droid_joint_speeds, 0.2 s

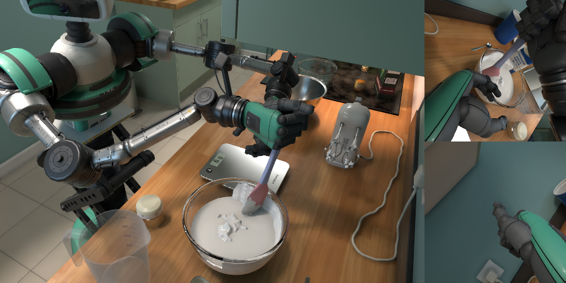R joints 79 15 -53 75 -13 -49 147, 768 -22 313, 78 62 2, 62 -78 11, 0, tips 54 100 78, 23 46 56, 5 44 53, -12 42 46, -29 41 44. L joints 89 28 -66 62 123 -63 42, 615 -12 185, -46 -84 -29, -86 34 39, 34, tips 15 -22 124, 23 -71 125, 6 -71 125, -10 -40 66, -21 -39 59. Torso joints 229. Base. Camera 888 -544 632, -45 66 -61, 83 56 0

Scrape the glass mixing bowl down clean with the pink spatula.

[-0.13, 0.16, -0.06, 0.60, 0.04, -0.31, 0.01, 1.00, 0.000, 0.000, 0.000, 0.000, 0.000, 0.000, 0.000, 0.000, 0.000, 0.000, 0.000, 0.000, 0.000, 0.000, 0.000, 0.01, 0.00, 0.00, 0.00, 0.00, -0.01, 0.01, 0.65, 0.000, 0.000, 0.000, 0.000, 0.000, 0.000, 0.000, 0.000, 0.000, 0.000, 0.000, 0.000, 0.000, 0.000, 0.000, -0.004, 0.000, 0.000, 0.00]
